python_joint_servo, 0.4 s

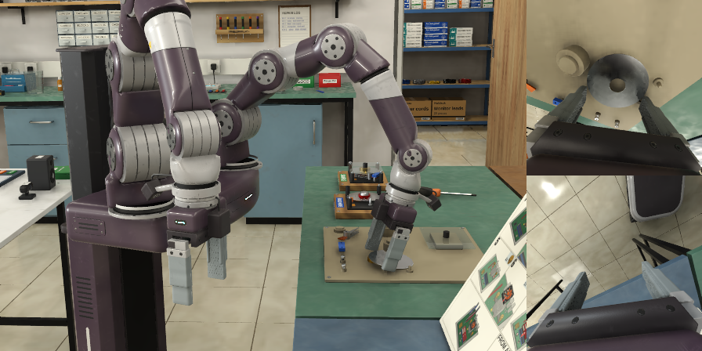R joints 41 5 22 119 0 33 -41, 285 -383 139, 0 0 -100, 0 100 0, 94. L joints -3 43 16 92 8 45 -148, 423 146 21, -28 -9 -96, 57 -82 -9, 94. Torso joints 672. Base. Camera 770 -1222 529, -40 89 -23, 91 41 -2
right.servo_j([0.712, 0.090, 0.389, 2.081, 0.000, 0.583, -0.712])
right.gripper.move(0.094)
left.servo_j([-0.053, 0.750, 0.274, 1.613, 0.148, 0.784, -2.584])
left.gripper.move(0.094)
torso.move(0.672)
base.move(0.000, 0.000, 0.000)

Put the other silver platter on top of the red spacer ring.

left.servo_j([-0.045, 0.766, 0.268, 1.593, 0.143, 0.793, -2.588])
